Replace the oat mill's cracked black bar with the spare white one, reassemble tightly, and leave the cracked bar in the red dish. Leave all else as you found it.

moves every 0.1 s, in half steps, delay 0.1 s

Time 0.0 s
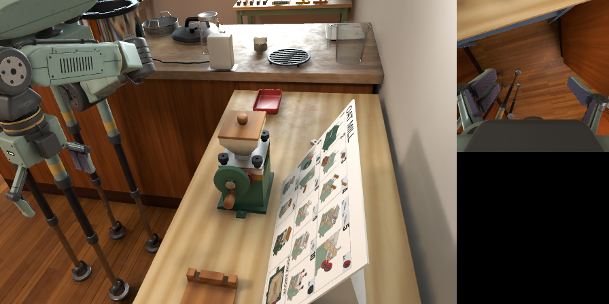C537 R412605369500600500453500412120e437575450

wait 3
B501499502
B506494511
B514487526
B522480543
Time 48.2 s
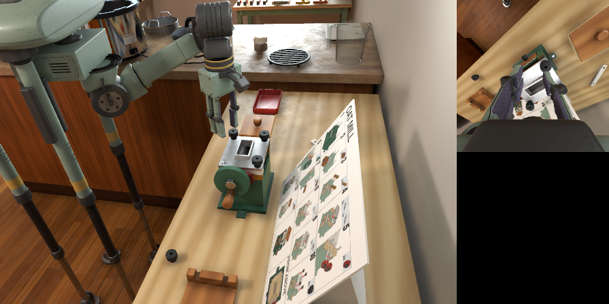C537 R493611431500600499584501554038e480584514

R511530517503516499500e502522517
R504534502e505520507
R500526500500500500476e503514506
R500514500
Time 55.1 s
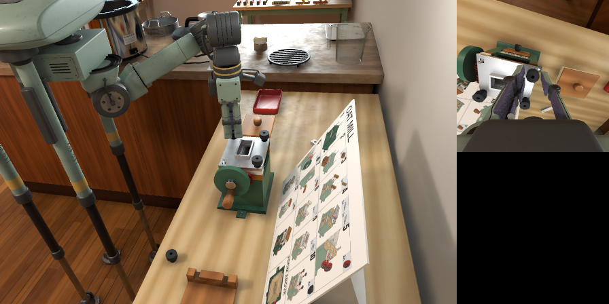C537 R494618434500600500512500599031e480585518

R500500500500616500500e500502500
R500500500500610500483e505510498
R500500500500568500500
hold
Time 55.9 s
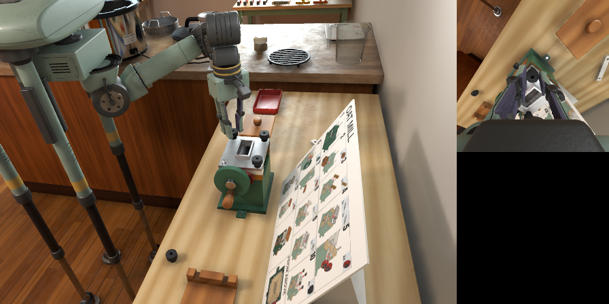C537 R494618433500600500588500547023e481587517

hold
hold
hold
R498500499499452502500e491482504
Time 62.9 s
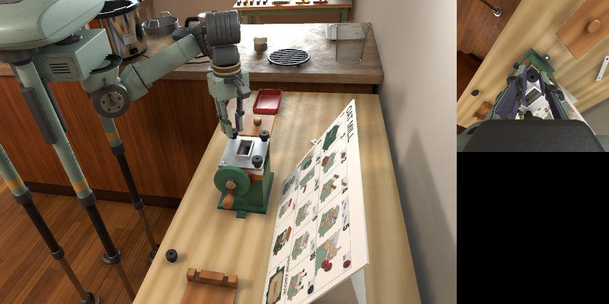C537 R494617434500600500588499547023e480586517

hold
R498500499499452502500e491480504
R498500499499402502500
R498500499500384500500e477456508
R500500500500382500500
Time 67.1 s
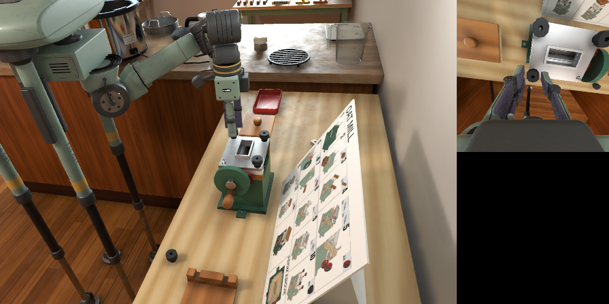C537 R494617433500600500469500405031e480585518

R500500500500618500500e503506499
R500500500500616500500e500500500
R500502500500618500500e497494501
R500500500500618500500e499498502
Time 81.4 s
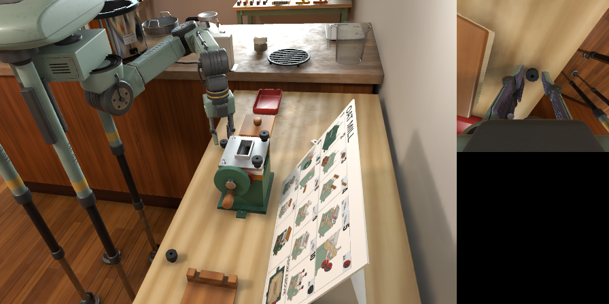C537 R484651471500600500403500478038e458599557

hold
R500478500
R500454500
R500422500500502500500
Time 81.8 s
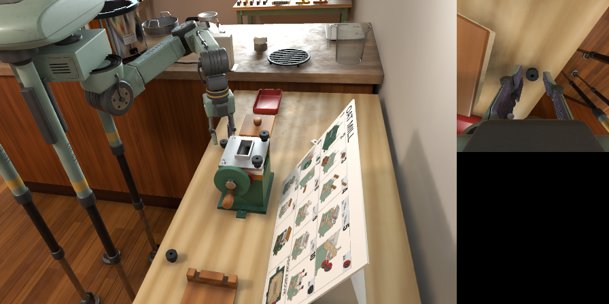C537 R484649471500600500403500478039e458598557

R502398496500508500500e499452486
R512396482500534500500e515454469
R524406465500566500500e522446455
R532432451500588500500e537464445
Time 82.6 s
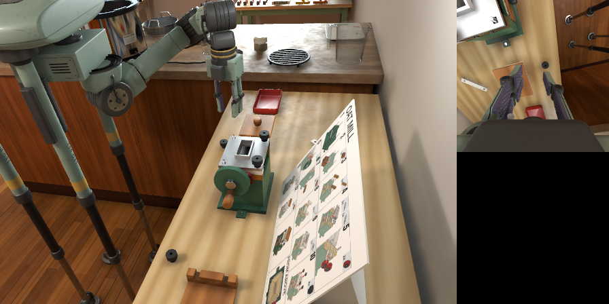C537 R493617459500600500417500556039e467584541

R542476441498608499500e536492435
R542484441498608499500e536502435
R543492439498606499500e530496434
R544494437499606497500e529500431
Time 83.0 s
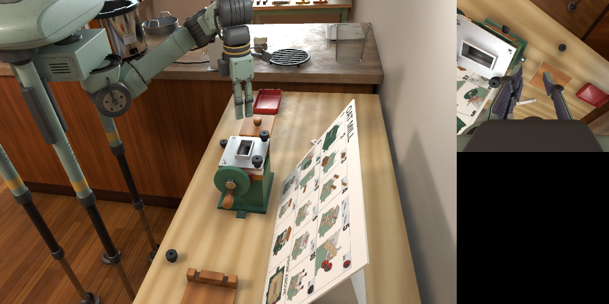C537 R502612445499600500492500600039e477582523

R541494438499606497500e531510428
R540500440499604497500e530520430
R537504445499594497500e524518436
R524516465501560498500e509504466
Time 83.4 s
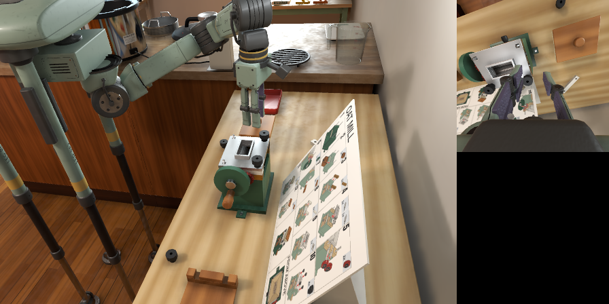C537 R510611433499600500557500582039e481585511

R510530485498526499500e498494499
R503532499498506499500e497498514
R501526503498500499476
R500514500
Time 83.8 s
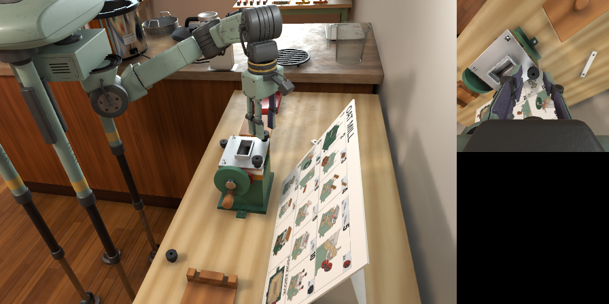C537 R513616428500600500578500563039e483586508

hold
hold
hold
hold
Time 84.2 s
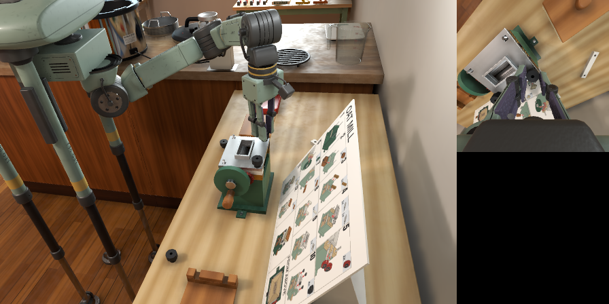C537 R514618429500600499577500563024e483586508

hold
hold
hold
hold
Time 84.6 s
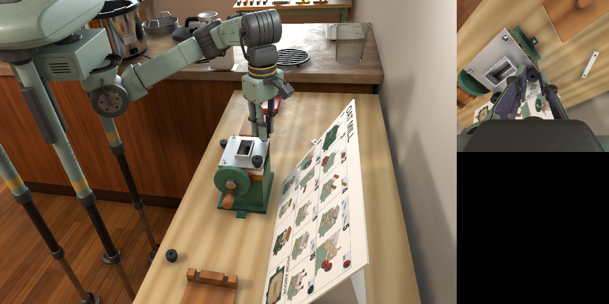C537 R514618429500600499577500563023e483586508

R498500499502452501500e495490502
R498500499502404501500e490476501
R498500499500384500500
R498500499500382500500e486472504
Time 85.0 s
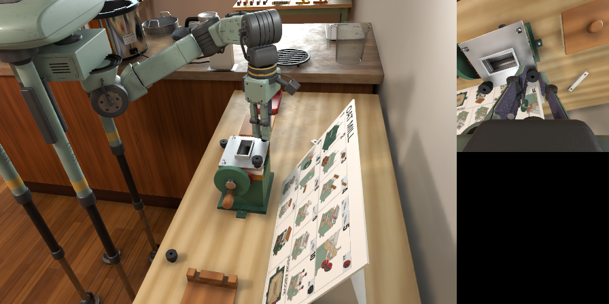C537 R514618429500600500541500591023e482584509

R498500499500384500500
R499500497500382500500e485468503
R499500497500386500500
R499500497500384500500e496492500
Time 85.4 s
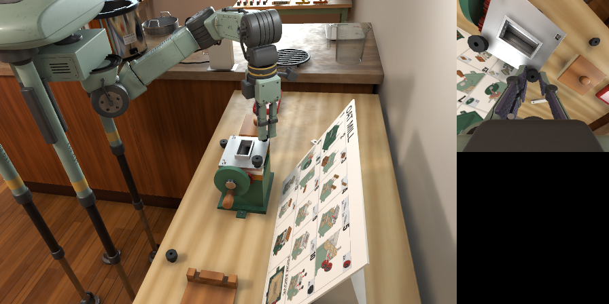C537 R514618429500600500448500585023e478576509

R501500498500382500500e503506499
R501500498500384500500e503506499
R501500498500386500500
R501500498500386500500e501502498
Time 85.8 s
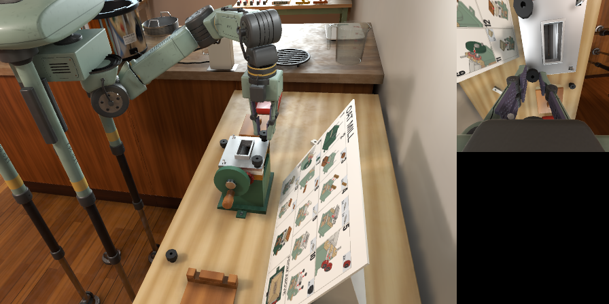C537 R513618429500600500403500526023e478577509

R501500498500384500500
R501500498500384500500e500500500
R501500498500382500500
R501500498500382500500e503506499
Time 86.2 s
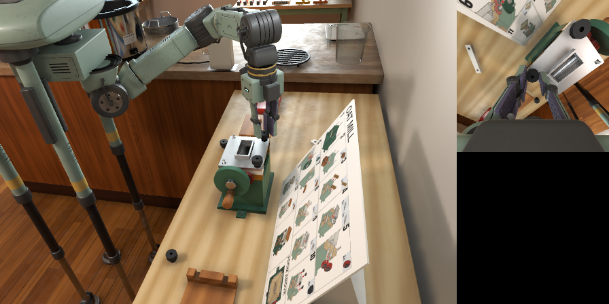C537 R513618429500600500424500435023e478576509

R500500500500382500500
R500500500500384500500e501502503
R500500500500384500500
R500500500500384500500e502504501
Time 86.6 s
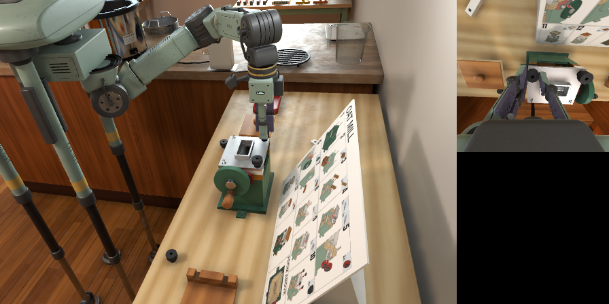C537 R514618428500600500502500400023e478576509

R500500500500384500500e502506501
R500500500500382500500
R500500500500384500500e500500500
R500500500500382500500
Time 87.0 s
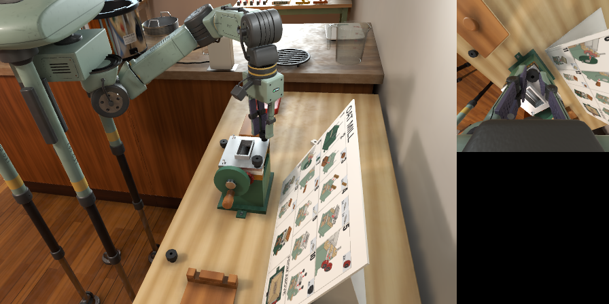C537 R514617428500600500570500429023e478576509

R500500500500384500500
R498500499500390500510e484470500
R498500499500432500508
R500498500500474500500
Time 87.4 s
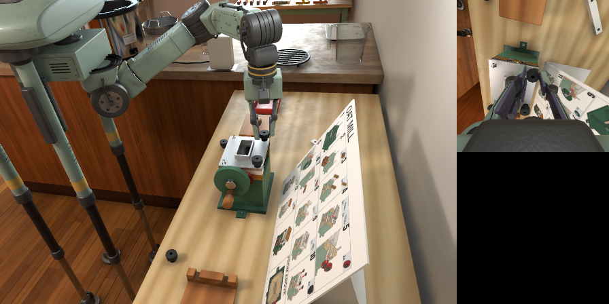C537 R513618428500600500600500501026e476573509

hold
hold
hold
R500500500500548500500
R500500500500598500500e515528502
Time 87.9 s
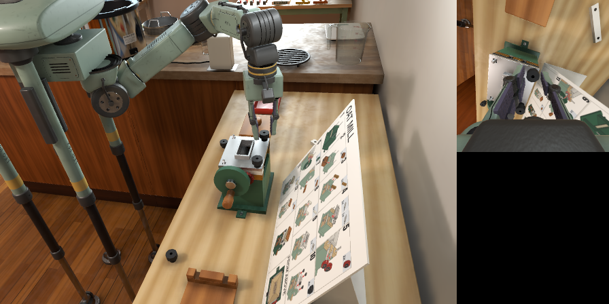C537 R514617429500600500600500502031e477573509

R500502500500616500500
R500502500500618500500e514530499
R500500500500616500500
R500500500501616498500
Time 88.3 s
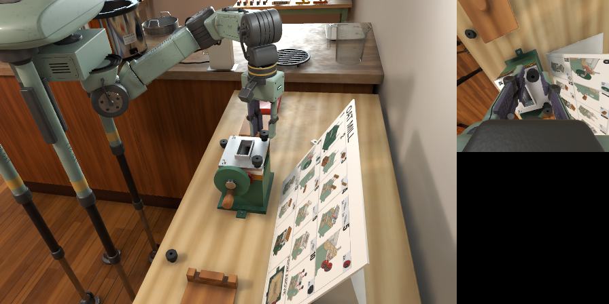C537 R514618429500600500575500434031e479578509

R500500500500618500500e514528496
R498500499500616500500
R500500500500618500500e510522494
R500502500500618500500e502506496
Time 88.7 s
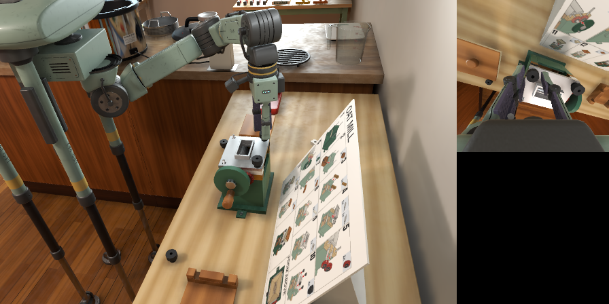C537 R513617428500600500487500401031e483586508

R500502500500618500500e498496499
R500500500501614498500
R500500500501618498500e500498500
R500502500500618500500e497492501
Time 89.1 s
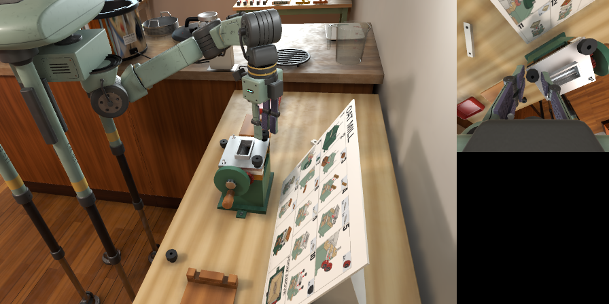C537 R513618428500600500416500446031e483586508

R500498500500618500500e500500500
R500500500500616500500e498494499
R500502500500616500500e500498500
R499500502500616500500e503506499
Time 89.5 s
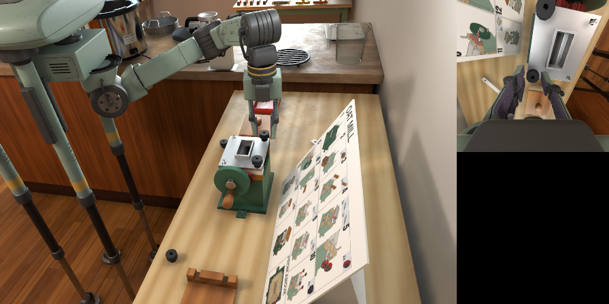C537 R514618428500600500405500530031e482585508

R500500500500616500500e500500500
R500500500500618500500e500500500
R500500500500614500500e500500500
R500500500500616500500e497496501
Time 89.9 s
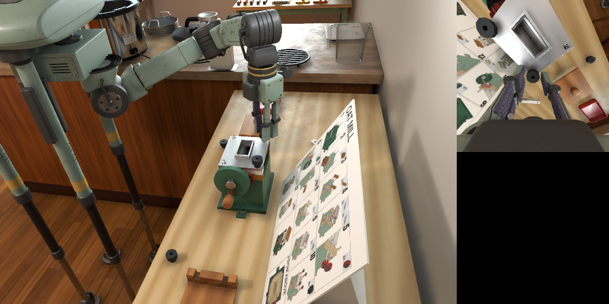C537 R513617428500600500461500592031e483586508

R500500500500616500500e501504498
R500500500500616500500e500502500
R500500500500616500500e499496502
R500500500500608500483
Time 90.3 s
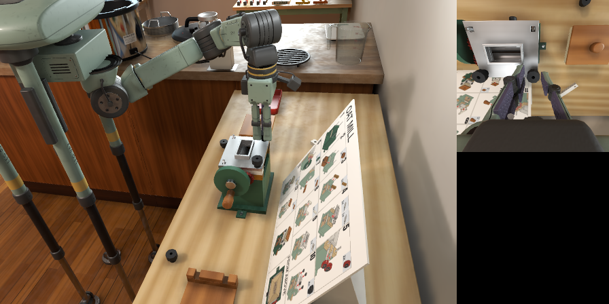C537 R513618428500600500536500593031e483586508

R500500500498570499500e504512500
hold
hold
R498498499500500500500
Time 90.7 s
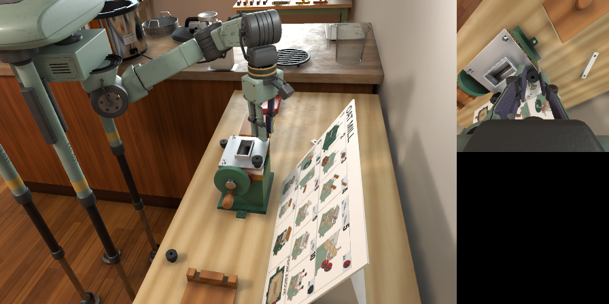C537 R514618429500600500577500563023e483587508

hold
hold
hold
hold
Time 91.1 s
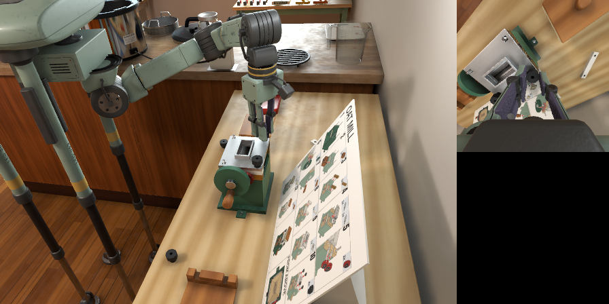C537 R514618429500600500578500563023e483587508

hold
R498498499500452500500e496486500
R498498499500402500500
R498498499500384500500e489472503
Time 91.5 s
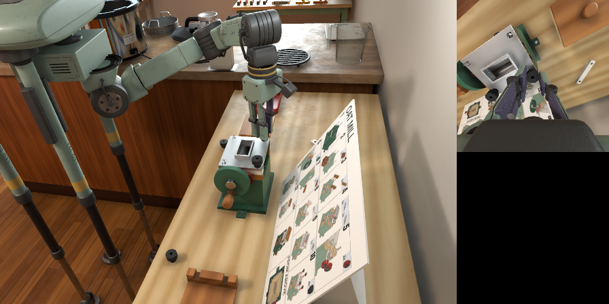C537 R514618429500600500552500586023e482585509

R499498497500382500500
R499498497500382500500e486468501
R499498497500384500500
R499500497500384500500e484466500
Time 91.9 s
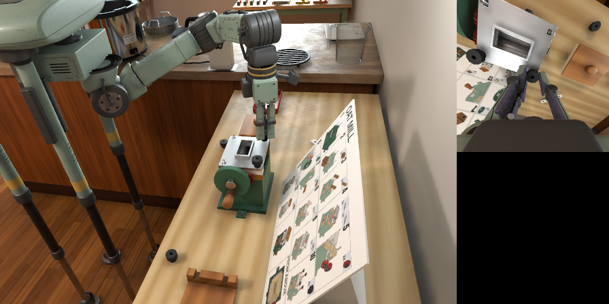C537 R514618429500600500468500595023e480579509

R501500498500382500500e494486499
R501500498500382500500
R501500498500382500500e501500498
R501500498500384500500
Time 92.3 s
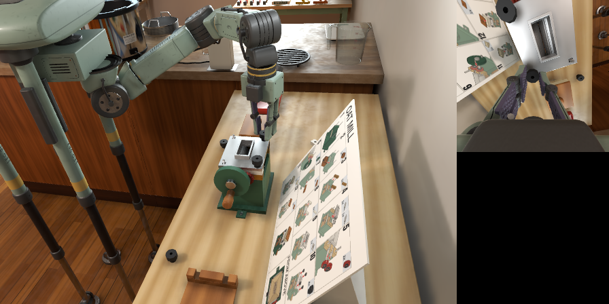C537 R513618429500600500411500546023e478577509

R501500498500384500500e498496499
R501500498500384500500e503506499
R501500498500382500500
R501500498500382500500e502504501
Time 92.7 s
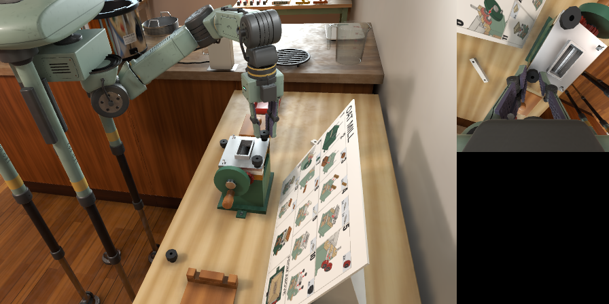C537 R513618429500600500412500452023e478576509

R500500500498384499500
R500500500498384499500e502504501
R500500500500384500500
R500500500500384500500e503506499
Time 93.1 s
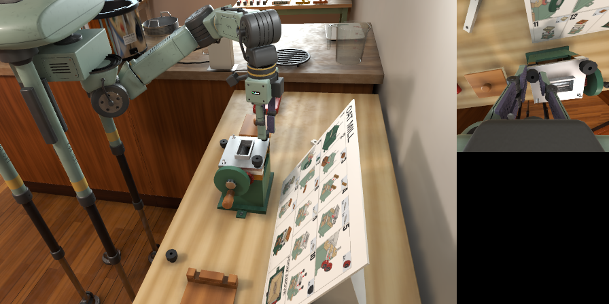C537 R513618428500600500469500405023e478577509

R500500500500382500500
R500500500499384502500e502502501
R500500500500382500500
R500500500500384500500e499500502
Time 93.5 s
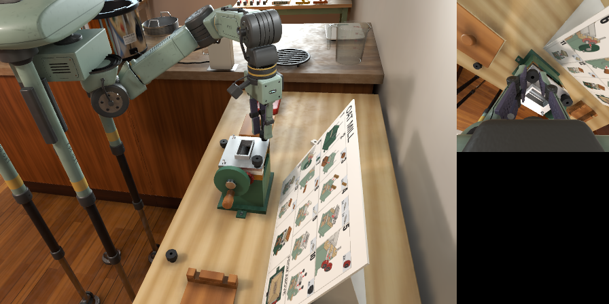C537 R514618428500600500553500415022e478577509

R500500500500382500500e500502500
R498500499500382500500
R498500499500390500510
R498500499500430500508
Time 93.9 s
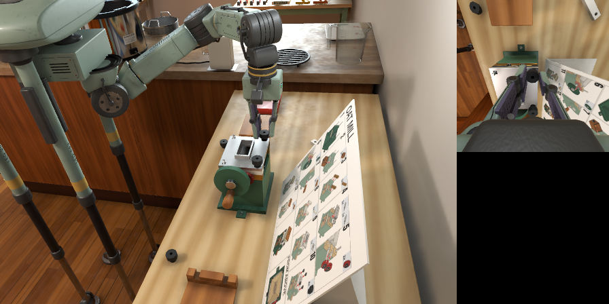C537 R514618429500600500599500485022e478575509

R498500499500476500500
hold
hold
hold
R500500500500548500500e505512503
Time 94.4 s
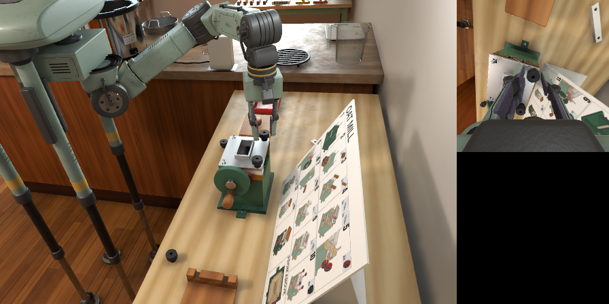C537 R513618428500600500600500506031e477574509

R500500500500596500500
R500502500500614500500e515532502
R500500500500618500500
R500500500500616500500e513526498
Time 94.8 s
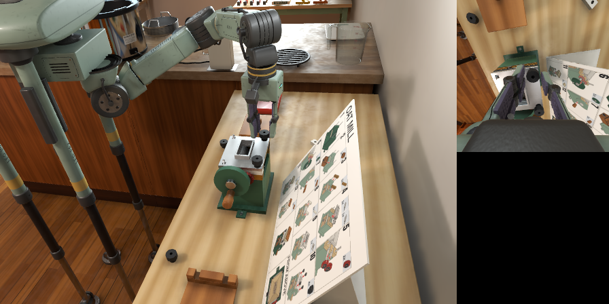C537 R513618428500600500582500442031e480580509

R500500500500616500500
R500500500500616500500e512526495
R501500498500616500500
R500500500500618500500e505512496
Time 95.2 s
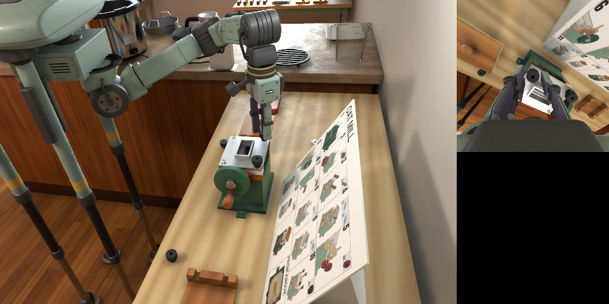C537 R513618429500600500520500402031e482584509

R500502500500616500500e497494501
R499500502500618500500
R500500500500618500500e500500500
R500502500500618500500e497492501
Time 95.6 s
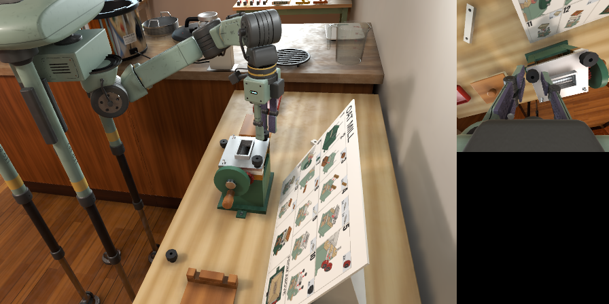C537 R513617429500600500438500422031e483586508

R500498500501614498500
R500500500501618498500e500498500
R500502500500618500500e497494501
R500498500500618500500e500500500
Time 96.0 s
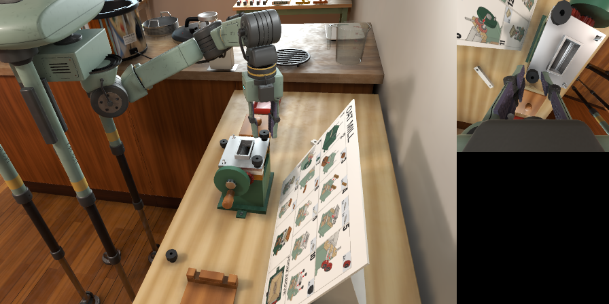C537 R514618428500600500400500508031e482585508

R500500500500616500500e497496501
R500500500500614500500e500498500
R500500500500616500500e503506499
R500500500500616500500e498498504
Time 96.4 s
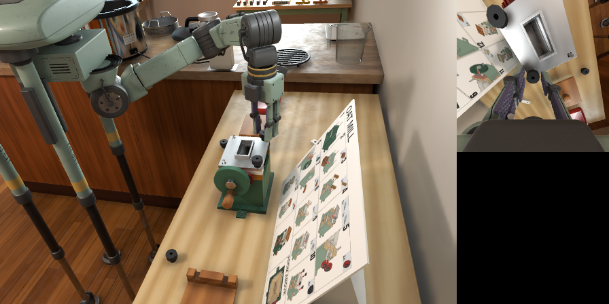C537 R513617428500600500442500582031e483586508

R502502501500616500500e500502500
R500498500500616500500e500502500
R500500500500616500500e497494501
R500500500500616500500
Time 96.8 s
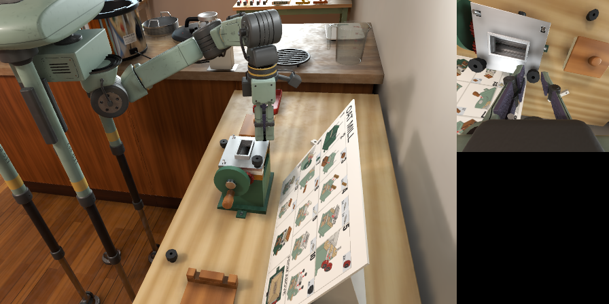C537 R513618428500600500526500597031e482585508

R500500500500606500483e506516497
R500500500500570500500
R500500500
hold
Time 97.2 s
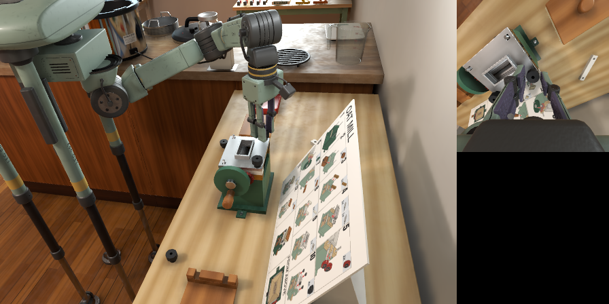C537 R514618429500600500577500564024e483588508

R498500499500500500500
hold
hold
hold
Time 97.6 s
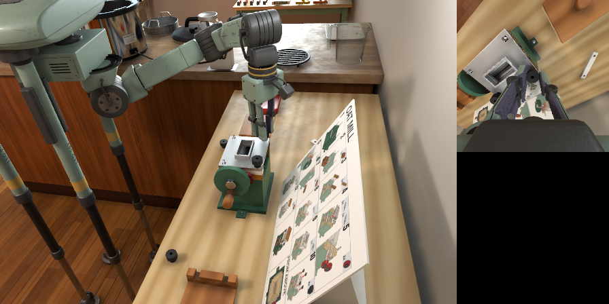C537 R514618429500600500577500563023e483588508

hold
hold
R498500499500452500500
R498500499500404500500e492482507
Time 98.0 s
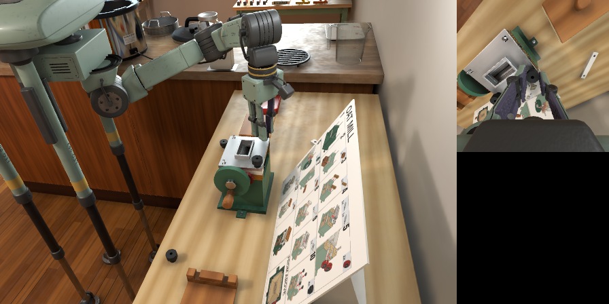C537 R514618429500600500568500573023e483587508

R498500499500384500500e488470505
R499500497500382500500
R499500497500384500500e488474505
R499500497500382500500
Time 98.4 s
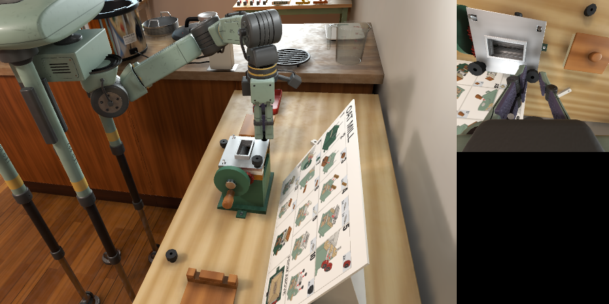C537 R514618429500600500489500599023e481582509

R499500497500382500500e485468503
R499500497500382500500
R501500498500382500500e493488501
R501500498500382500500
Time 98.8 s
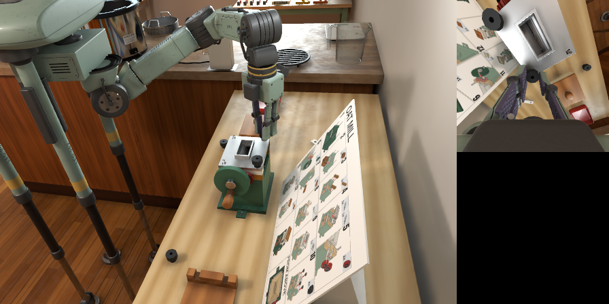C537 R513618429500600500417500555023e479577509

R501500498500384500500e500500500
R501500498500384500500
R501500498500384500500e503506499
R501500498500384500500
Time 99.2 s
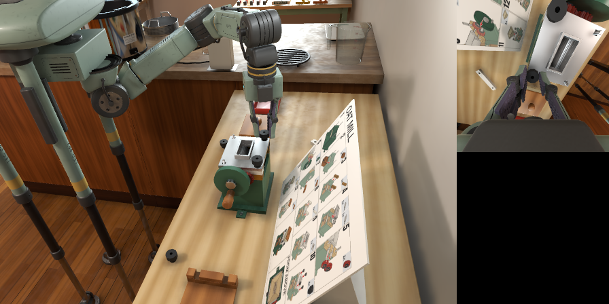C537 R513618429500600500404500472023e478577509

R501500498500384500500e500500500
R500500500500386500500e503502499
R500500500500386500500
R500500500500382500500e500500500
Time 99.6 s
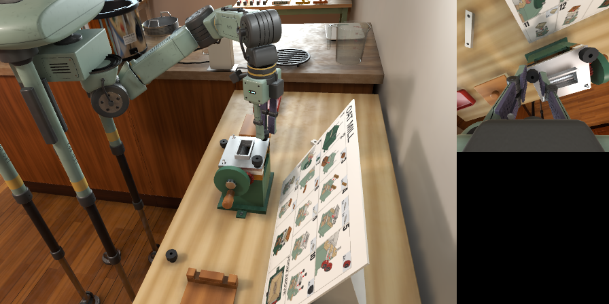C537 R513618428500600500459500409023e478576509

R500500500500382500500
R500500500500382500500e503506499
R500502500500386500500
R500502500500382500500e502504501
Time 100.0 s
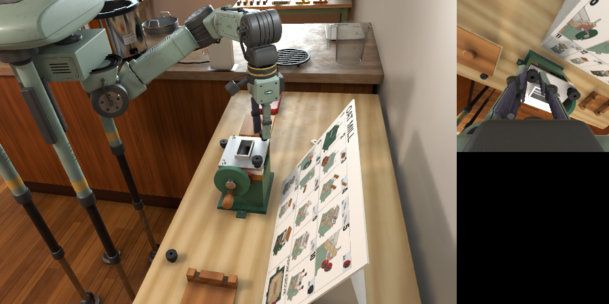C537 R514618428500600500533500406022e478577509

R500502500500382500500
R500502500500382500500e499500502
R498502499500386500500e499502502
R498502499500392500510
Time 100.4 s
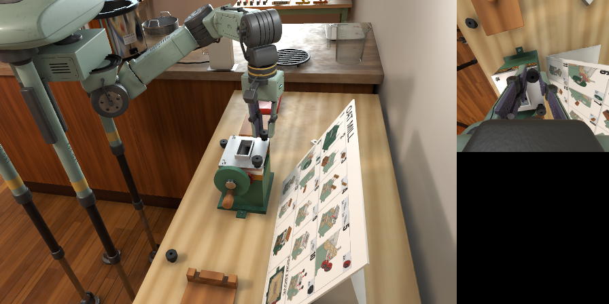C537 R514617429500600500597500475022e478576509

R498502499500432500508
R500500500500476500500
hold
hold
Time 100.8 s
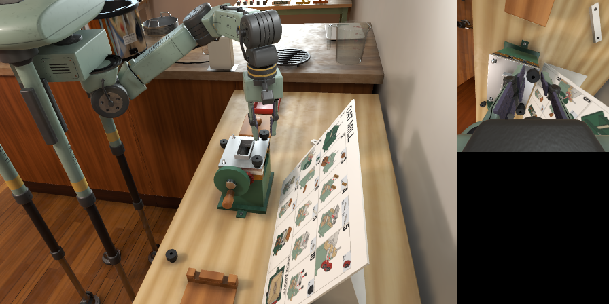C537 R514618428500600500600500506031e477575509

hold
hold
R500500500500548500500
R500500500500596500500e512524502
R500502500500612500500
